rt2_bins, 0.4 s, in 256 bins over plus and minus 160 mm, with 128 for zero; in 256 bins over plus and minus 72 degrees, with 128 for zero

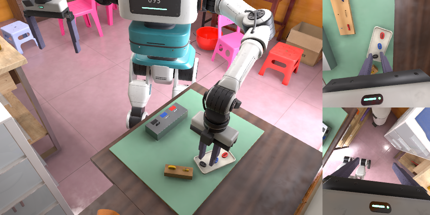R 390 -296 270, 0 0 -100, 0 -100 0, 128. L 609 269 50, 0 0 -100, 49 87 0, 29. Base. Camera 1078 211 728, -70 -14 -70, -19 98 0

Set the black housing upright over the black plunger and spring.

0 128 128 128 128 128 128 0 128 128 126 128 128 128 197 128 128 128
